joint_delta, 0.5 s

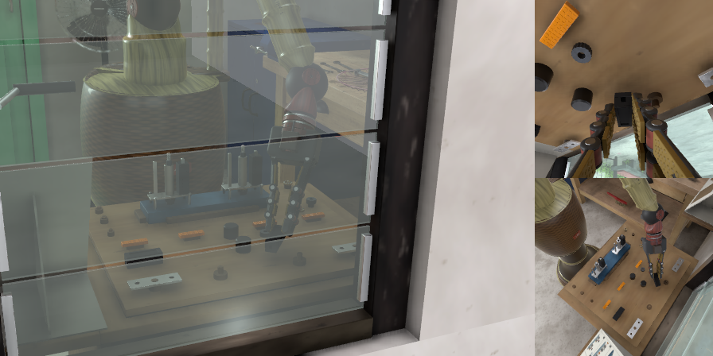R joints -12 21 54 71 -66 31 114, 713 10 71, 41 -40 -82, 70 71 0, 20. Torso joints 257. Base. Camera 1772 -566 596, -84 43 -34, 45 89 2

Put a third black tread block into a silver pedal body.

R553509346611903526194480 B500500500
